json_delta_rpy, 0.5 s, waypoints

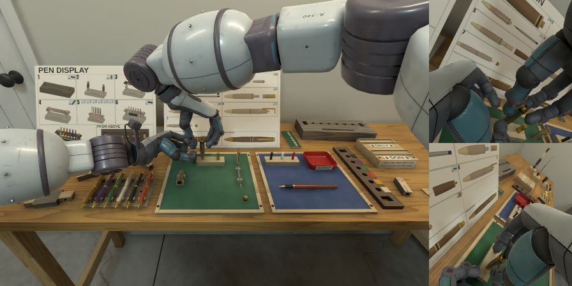R 807 43 87, 0 -1 -100, 14 -99 1, 23, tips 22 37 153, 34 80 154, 9 80 154. L 809 61 45, 7 -91 -40, -99 -13 10, 13, tips 24 -34 134, 26 -81 136, 8 -54 93. Base. Head 0 32. Camera 268 0 420, 84 0 -53, 0 -100 0

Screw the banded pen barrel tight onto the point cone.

{"right": {"position": {"x": -1.1, "y": -0.8, "z": 3.6}, "rotation": {"roll": -0.1, "pitch": 0.2, "yaw": 37.1}, "thumb": {"thumb_x": -0.1, "thumb_y": 0.1, "thumb_z": 1.0}, "index": {"index_x": -0.7, "index_y": -1.0, "index_z": 1.2}, "middle": {"middle_x": 0.0, "middle_y": -0.9, "middle_z": 0.9}}, "left": {"position": {"x": -0.2, "y": 0.2, "z": 0.0}, "thumb": {"thumb_x": 0.0, "thumb_y": -0.1, "thumb_z": 0.0}, "index": {"index_x": 0.1, "index_y": 0.7, "index_z": -0.1}, "middle": {"middle_x": 0.0, "middle_y": 0.4, "middle_z": -0.7}}, "base": {"forward": 0.0, "left": 0.1, "turn_left": 0.0}, "head": {"pan": 0.0, "tilt": 0.1}}
